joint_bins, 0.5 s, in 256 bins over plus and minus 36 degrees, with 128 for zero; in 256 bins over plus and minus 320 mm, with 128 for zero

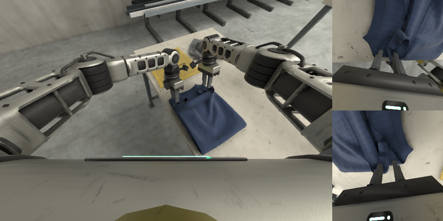R joints 71 11 -90 28 81 -91 -99, 532 -231 849, -30 -16 -94, 84 43 -34, 28. L joints 67 -1 -90 50 92 -80 -13, 440 -49 847, -31 -16 -94, -83 -43 35, 28. Torso joints 483. Base. Head 0 62. Camera 104 0 1337, 47 0 -88, 0 -100 0

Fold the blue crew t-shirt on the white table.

132 148 131 166 129 128 145 65 135 135 125 151 125 130 145 65 128 128 128 128 128 128
